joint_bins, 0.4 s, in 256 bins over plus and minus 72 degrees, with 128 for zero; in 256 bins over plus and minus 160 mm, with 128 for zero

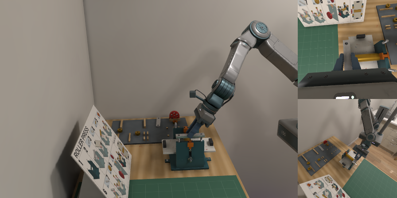R joints 41 47 67 112 87 -46 83, 647 39 170, 56 -7 -83, -12 -99 0, 21. Torso joints 521. Base. Camera 941 1141 753, -11 -93 -35, -99 13 -4

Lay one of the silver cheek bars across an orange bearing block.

127 129 126 129 125 129 131 23 128 128 128 128
